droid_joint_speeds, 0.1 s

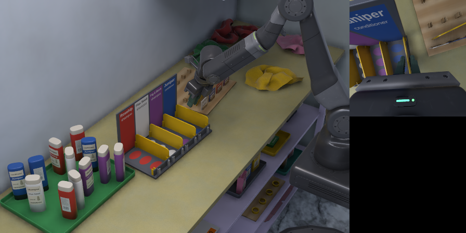R joints -22 35 97 -19 31 45, 582 105 103, 35 -4 -94, -15 -99 -1, 14. Torso joints 433. Base. Camera -291 1509 1212, 46 -68 -58, -83 -56 0

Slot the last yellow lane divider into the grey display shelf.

[0.09, -0.08, -0.23, -0.07, 0.48, 0.54, 0.84, 0.000, 0.000, 0.000, 0.00]
